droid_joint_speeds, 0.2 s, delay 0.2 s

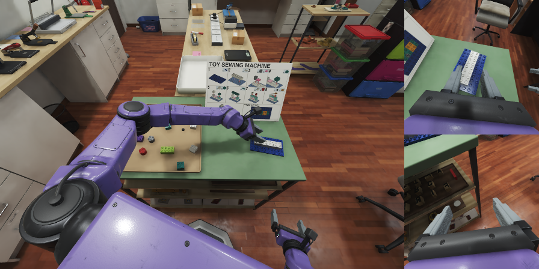R joints 130 135 -14 131 147 -43 -90, 336 -260 719, 82 0 -57, 0 -100 0, 94. L joints 77 27 84 83 91 29 -31, 596 -60 869, 31 -74 -60, -93 -38 -1, 44. Torso joints 726. Base. Head 23 54. Camera 118 29 1432, 54 23 -81, 39 -92 0

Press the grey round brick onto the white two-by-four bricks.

[0.00, 0.00, 0.00, 0.00, 0.00, 0.00, 0.00, 0.00, -0.29, 0.81, 0.25, 0.79, -1.60, 0.29, 1.40, 0.54, 0.000, 0.000, 0.000, 0.00, 0.00, 0.00]
